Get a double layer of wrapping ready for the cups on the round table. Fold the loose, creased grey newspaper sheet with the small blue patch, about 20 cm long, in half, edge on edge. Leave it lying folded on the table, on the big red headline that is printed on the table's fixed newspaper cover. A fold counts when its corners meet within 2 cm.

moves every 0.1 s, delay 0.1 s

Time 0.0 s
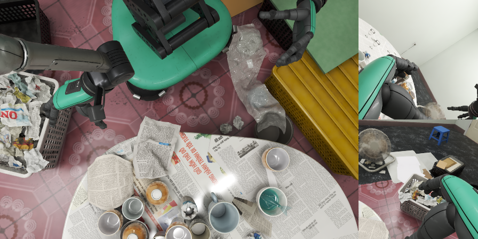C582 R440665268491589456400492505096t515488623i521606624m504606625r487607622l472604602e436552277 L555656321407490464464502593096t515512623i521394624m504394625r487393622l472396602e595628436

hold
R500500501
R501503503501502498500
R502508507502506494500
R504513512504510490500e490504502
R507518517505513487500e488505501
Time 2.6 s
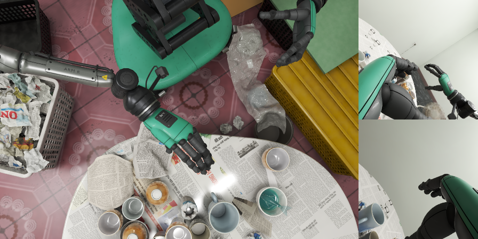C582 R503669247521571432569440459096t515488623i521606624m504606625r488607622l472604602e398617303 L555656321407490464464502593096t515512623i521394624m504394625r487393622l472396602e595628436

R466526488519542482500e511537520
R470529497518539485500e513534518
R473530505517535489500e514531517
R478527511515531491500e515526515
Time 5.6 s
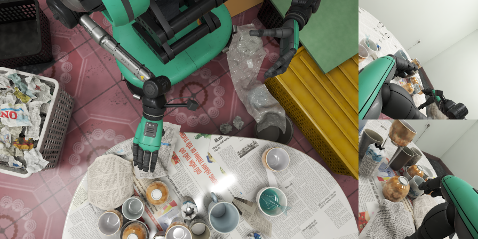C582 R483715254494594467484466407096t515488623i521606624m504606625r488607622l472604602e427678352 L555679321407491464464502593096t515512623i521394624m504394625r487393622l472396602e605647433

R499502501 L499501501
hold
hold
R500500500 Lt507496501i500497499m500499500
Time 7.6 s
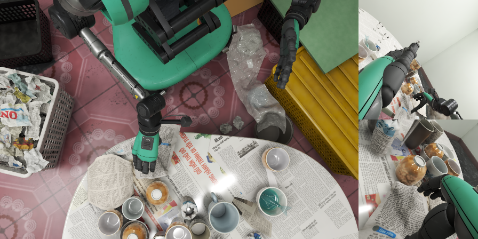C582 R480733252499600494483494402091t515494624i521600625m504601625r488601622l472601604e427680342 L555679321407491464464502593029t556396575i527359601m505347602r483355597l461379587e605647433

R499517499503500499500 Lt501500500i500497496
R500515500 Lt499500500
R500513500
R500511500e499500497 Lt499499500
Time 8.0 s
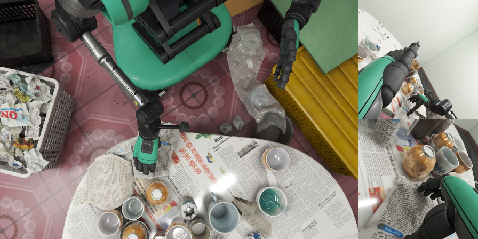C582 R480739252500600497483497401092t515493625i521601625m504601625r488601622l472601604e428681342 L555679321407491464464502593029t556397575i526359600m505347602r483355597l461379587e605647433

R500507500e498500497
Re499500499
R500501501 Lt498499500
Lt495498500
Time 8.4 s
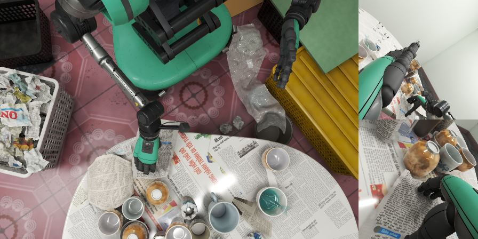C582 R480741252500600497483497401093t515493624i521601625m504601625r488601622l472601604e427681341 L555679321407491464464502593028t556396574i526359600m505347602r483355597l461379587e605647433

hold
Lt498499500
R500502500
R500504500 Lt499500500
R500504500
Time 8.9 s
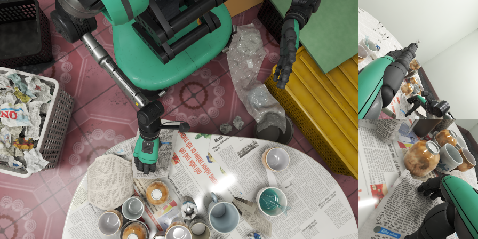C582 R480741252500600497483497401093t515493624i521601625m504601625r488601622l472601604e428681341 L555679321407491464464502593027t553395574i526359600m505347602r483355597l461379587e605647433

Lt501501500
Lt503501500
hold
hold
R502503502500499500500 L498505496498501496500t501500500
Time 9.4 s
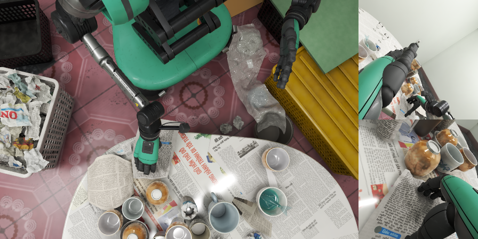C582 R480741252500600497483497401093t514493624i521601625m504601625r488601622l472601604e428681341 L555679321407491464464502593028t555396575i526359600m505347602r483355597l461379587e605647433

R506503504500497500500 L496511492496502491500
R510503504499496501500t501501500 L495517489495503487500
R512503504499495501500t502501500 L494520487495504485500t501500500
R513502504499495500500t503501500 L493521486494505483500
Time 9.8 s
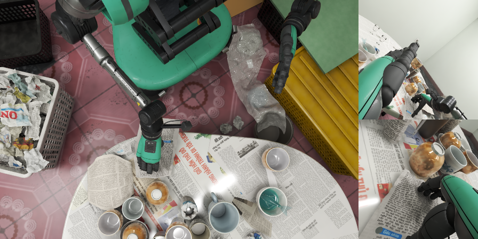C582 R483742253499600498488498401093t513493624i521601625m504601625r488601622l472601604e428681340 L553686317405503468469513594029t556396574i526359600m505347602r483355597l461378587e605652428

R513502503499495500500 L493521486494504483500t499500500
R513502502499495500500t504502500 L493522486494504483500t497499500
R512502501499495500500t504502501 L493522487494504483500
R513502501499494500500t504502501 L493522486494504483500t499499500
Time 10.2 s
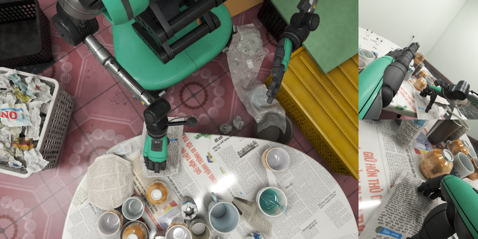C582 R488742254499600497495497400093t514493624i521601625m504601625r488601622l472601604e429682339 L550696312406523473480527594028t555396574i526359600m505347602r483355597l461378587e605658421

R513502501500492500500t504502501 L493521487494504483500
R514503501500489500500 L493521487494504483500
R515502501499487499500 L493522487494504483500t498499500
R516502501499486499500 L492522486494504483500t496499500
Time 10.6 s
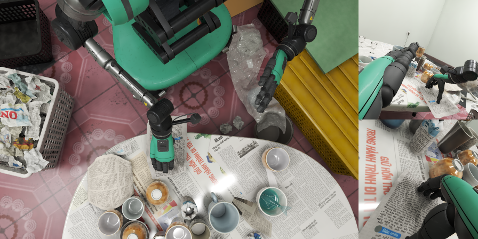C582 R494742255500600498510498400093t515493624i521601625m504601625r488601622l472601604e427682335 L548705307413542476493538592028t556396574i526359600m505347602r483355597l461378587e604662414

R515502501499485500500 L492522486494504483500
R515502501499485500500 L492521487494504483500t501500500
R514502501499485500500t503503501 L492522487494504483500t503501500
R514502501500486499500 L492522487494504483500
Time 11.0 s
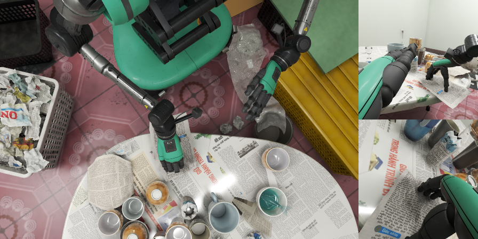C582 R500742255500600497530497405093t515492624i521601625m504601625r488601622l472601604e424680330 L545715301423560477509545589028t554396574i526359600m505347602r483355597l461378587e604665407

R514502502500486499500e491494482 L491522487494504483500
R513502503499485499500 L491522487493504482500
R512502503499485500500 L492522487493504483500
R511502502499485500500t502504501 L492522487494504483500
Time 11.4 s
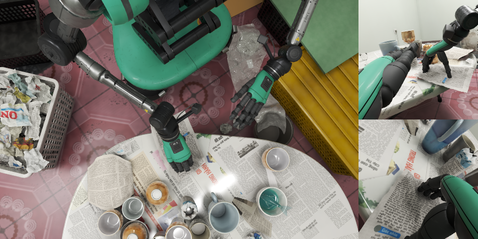C582 R505742256501600498549498413093t516492624i521601625m504601625r488601622l472601604e421678322 L542725296438574475525549583028t555396574i526359600m505347602r483355597l461378587e602667399

R511502502500485499500 L492523488494504483500
R511502503500485499500 L491522487494504483500
R510502504500486499500t501504501 L491523488494504483500
R510502504499486499500 L491522487494504483500
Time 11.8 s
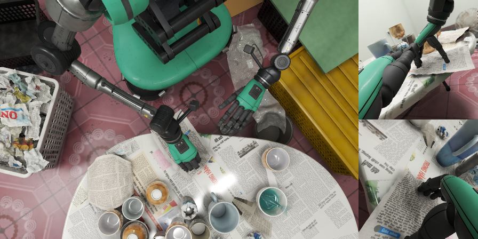C582 R509742257501600498565498424093t516493624i521601625m504601625r488601622l472601604e419675314 L539735290455585472542548577028t555396574i526359600m505347602r483355597l461378587e601668391

R508502503499486499500 L491523488494504483500
R506502503500487499500t501505502 L492519489494503485500
R505502502500490499500 L494516492495503488500
L497509495
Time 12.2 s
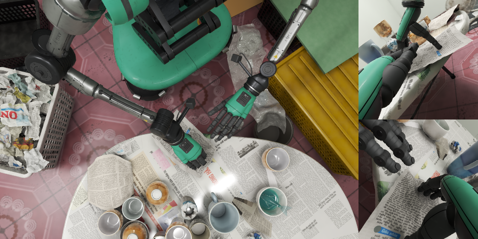C582 R512742258501600499577498437093t516492624i521601625m504601625r488601622l472601604e418672308 L537743286472590467555543572028t555396574i526359600m505347602r483355597l461378587e599669383

R501502501
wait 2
Rt501505501 L500500500
hold
L499502499
R502502500t500505501 L496506497501500501500
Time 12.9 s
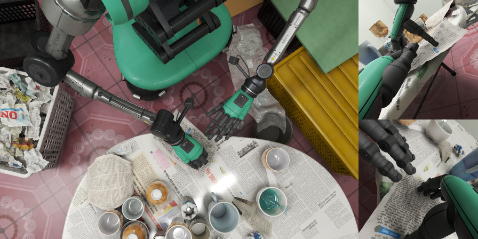C582 R512742259502600499578498438092t515493625i521601625m504601625r488601622l472601604e418672307 L536744285473590466556543571028t555396574i526359600m505347602r483355597l461378587e598669382

R504503500 L493512494503501502500
R505503499 L492517491504502502500
R506502499 L491518490504502502500
R507502499t502505501 L492517492503501502500
